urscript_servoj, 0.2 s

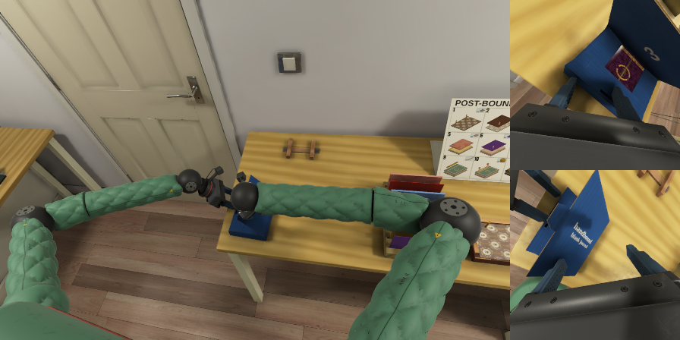R joints 83 29 -98 121 -127 84 44, 670 27 141, 43 1 -90, 71 -63 32, 110. L joints 61 56 -83 110 -90 40 -14, 719 159 43, 17 -66 -73, -85 -47 22, 67. Torso joints 694. Base. Camera 147 -259 1098, 54 29 -79, 28 -95 -16
servoj([1.4455, 0.5110, -1.7053, 2.1039, -2.2165, 1.4723, 0.7632]) # right
rq_move(0) # right
servoj([1.0623, 0.9804, -1.4450, 1.9140, -1.5625, 0.7006, -0.2360]) # left
rq_move(101) # left
set_torso([0.694])
set_base([0.000, 0.000, 0.0000])

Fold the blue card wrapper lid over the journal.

servoj([1.3790, 0.5419, -1.6564, 2.0718, -2.1963, 1.3649, 0.7997]) # right
servoj([1.0483, 0.9861, -1.4423, 1.9177, -1.5697, 0.6706, -0.2528]) # left
set_base([0.000, 0.000, -0.0005])
